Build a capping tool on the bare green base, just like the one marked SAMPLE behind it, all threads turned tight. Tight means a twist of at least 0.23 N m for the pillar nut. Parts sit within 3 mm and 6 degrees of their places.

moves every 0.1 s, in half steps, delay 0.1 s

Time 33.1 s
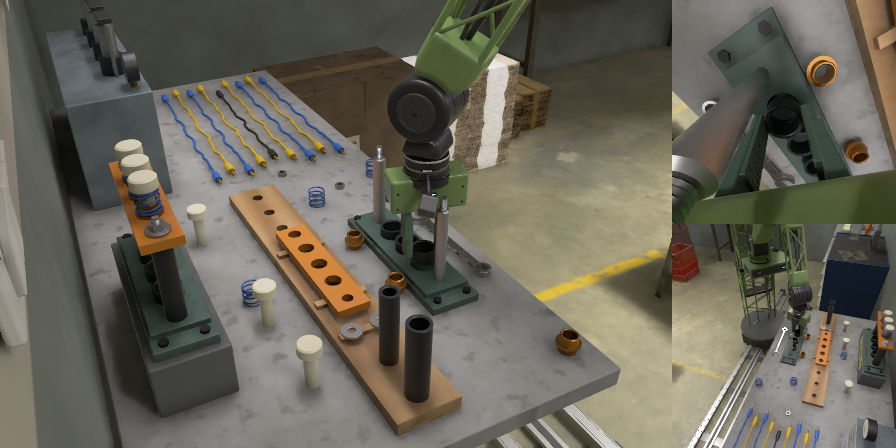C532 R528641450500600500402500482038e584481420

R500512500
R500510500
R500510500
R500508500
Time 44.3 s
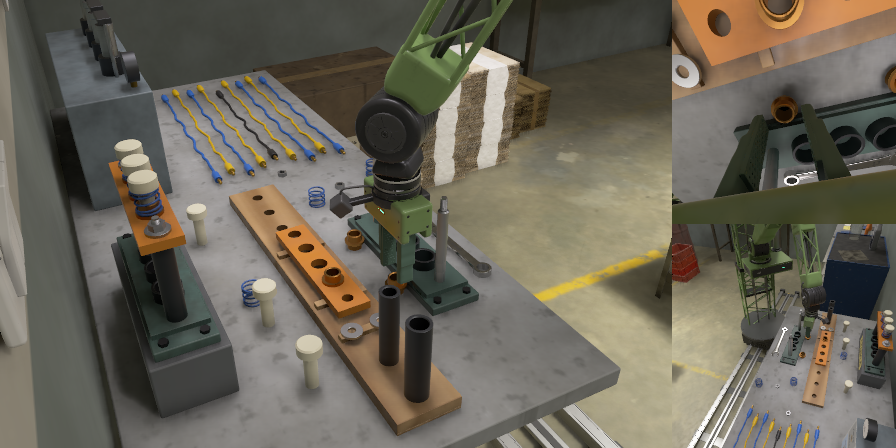C532 R517642440500600500457500590039e577484412

hold
R500502500
R500506500
R500512500
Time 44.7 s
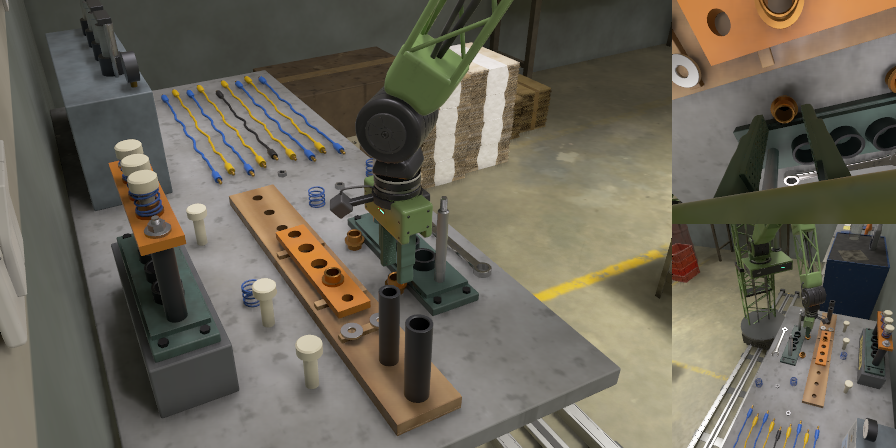C532 R517643440500600500457500590039e577484412

R500512500
R500510500
R500510500
R499512501
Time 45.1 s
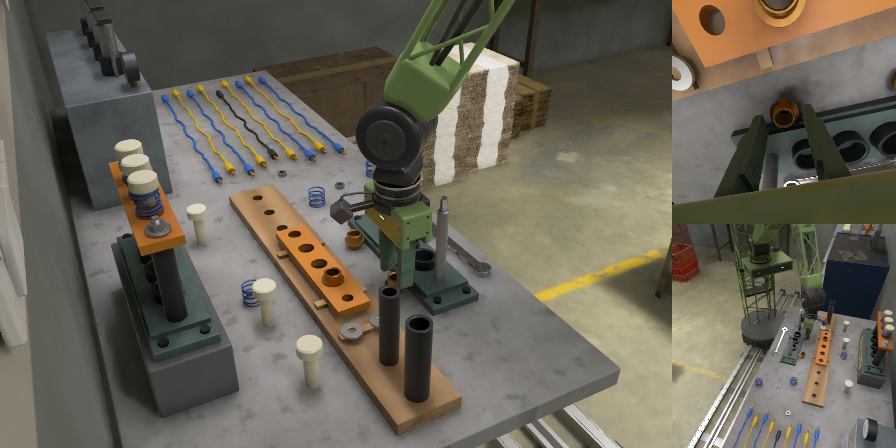C532 R517645440500600500457500590039e576486413

R499512501500500500476
R500508500
R499506499
hold
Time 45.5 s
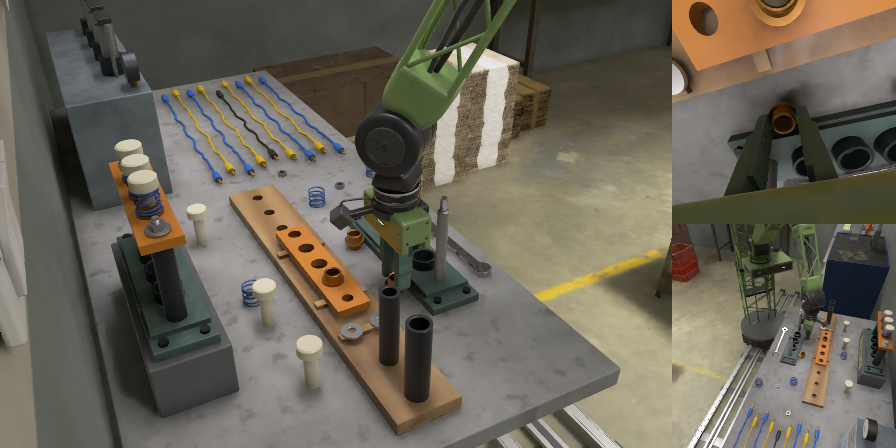C532 R517647440501600500457500590024e575487414

R500502500
hold
hold
R500484500
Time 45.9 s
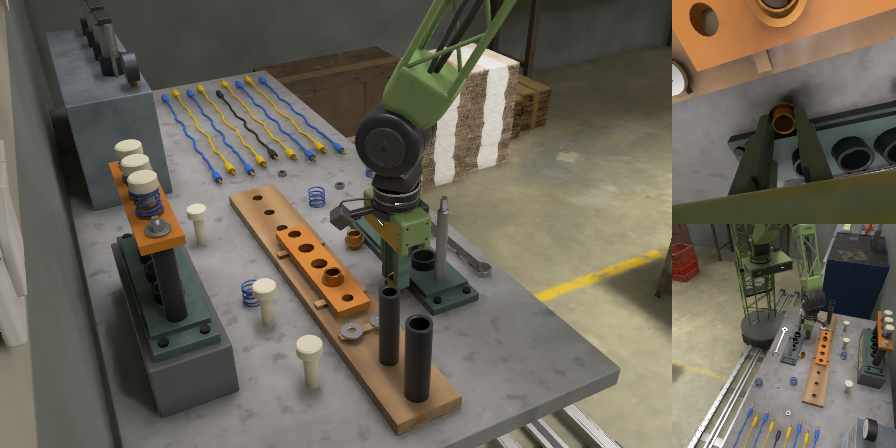C532 R517647440500600501457500590023e575488413

R499464499500498500500
R496444499500488500500
R492436500500476500500
R485436502500468500500
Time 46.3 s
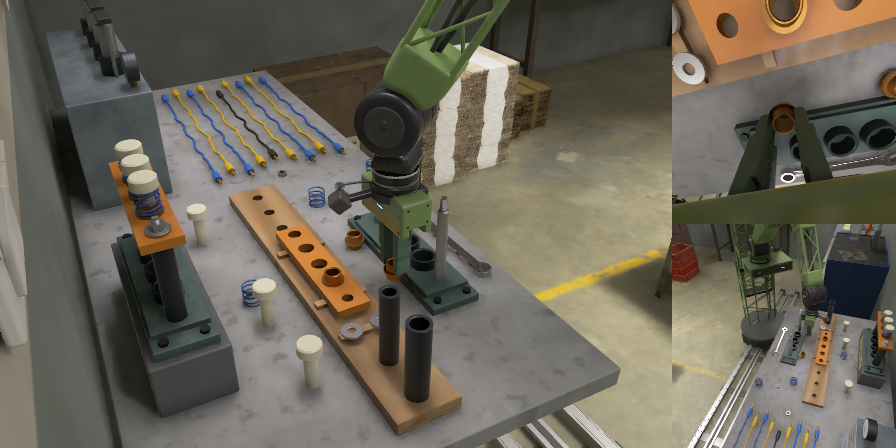C532 R516639440500600501452500588023e578483412

R475438504500464500500
R465448506499464499500
R457456509499464499500
R448464512500462500500
